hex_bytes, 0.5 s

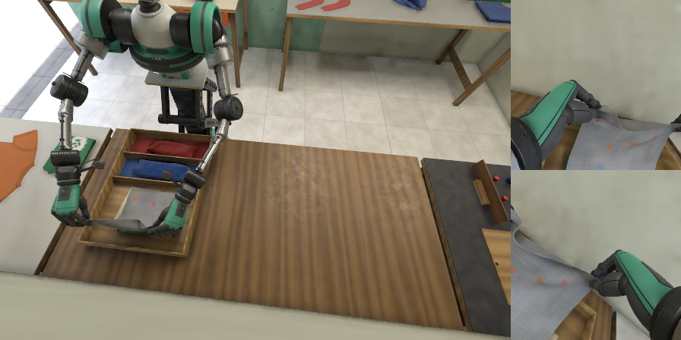R -568 764 213, 4 92 -38, 9 -38 -92, 0, tips 16 43 124, 23 52 126, 6 47 126, -13 47 122, -28 49 109. L -344 779 192, -81 50 -31, -26 17 95, 0, tips 13 -43 125, 21 -53 126, 9 -52 128, -12 -47 122, -27 -49 110. Base. Camera 962, 1 88 48, 100 -1 0

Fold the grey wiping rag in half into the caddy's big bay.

80074F98F7D68067E2FFF8008008008008008008008008008008008008008008006998398DD8087B584FFFF800800800800800800800800800800800800800800800800800800
